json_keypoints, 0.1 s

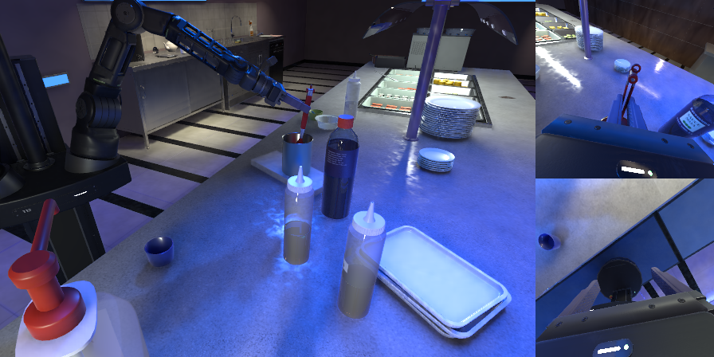R 379 -161 277, 0 0 -100, 0 -100 0, 110. L 466 737 266, 52 70 -49, 80 -60 -1, 12. Camera 1169 -56 577, -66 58 -49, 66 75 0
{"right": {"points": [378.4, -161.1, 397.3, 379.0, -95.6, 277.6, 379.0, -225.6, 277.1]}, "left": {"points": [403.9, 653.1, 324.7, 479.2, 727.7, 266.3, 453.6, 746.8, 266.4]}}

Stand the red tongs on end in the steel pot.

{"right": {"points": [378.1, -161.2, 397.4, 378.7, -95.7, 277.7, 378.7, -225.7, 277.1]}, "left": {"points": [407.0, 657.8, 287.6, 477.4, 735.1, 227.8, 461.0, 747.4, 227.9]}}
